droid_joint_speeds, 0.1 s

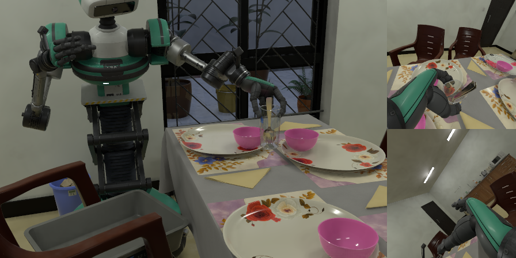R joints 34 18 -6 127 49 -36 69, 558 -79 1114, 30 95 13, 90 -32 29, 96, tips 15 -12 123, 21 106 124, 4 106 125, -13 107 122, -28 104 102. L joints 68 41 -32 76 9 -80 112, 738 444 902, 67 -3 -74, -5 -100 0, 51, tips 15 -12 124, 24 -79 125, 6 -78 125, -10 -43 56, -22 -42 51. Torso joints 150. Camera 1839 -28 1249, -93 20 -32, 22 98 -3

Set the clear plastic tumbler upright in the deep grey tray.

[-0.01, 0.01, 0.01, 0.00, 0.02, 0.01, 0.00, 0.00, 0.000, 0.000, 0.000, 0.000, 0.000, 0.000, 0.000, 0.000, 0.000, 0.000, 0.000, 0.000, 0.000, 0.000, 0.000, -0.07, -0.08, -0.03, 0.25, -0.06, -0.18, 0.07, 0.62, 0.000, 0.000, 0.000, 0.000, 0.000, 0.000, 0.000, 0.000, 0.000, 0.000, 0.000, 0.000, 0.000, 0.000, 0.000, 0.000]
